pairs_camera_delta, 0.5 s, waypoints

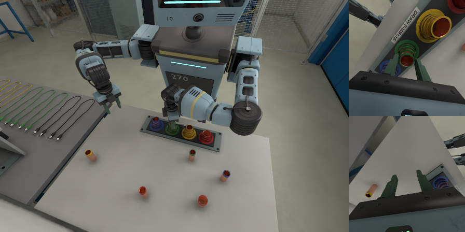R -313 -39 806, 1 65 76, 74 -52 43, 51. L -14 39 836, 0 66 75, 20 74 -64, 44. Base. Camera 727, 0 -66 -75

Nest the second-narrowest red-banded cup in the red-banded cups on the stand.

R: rotation rx=+0.0 ry=+0.0 rz=+0.4 | L: position x=+1 y=-9 z=-13 rotation rx=-0.2 ry=-0.2 rz=+0.3 grip=+7 | base forward=+0 left=+0 turn_left=+0.0
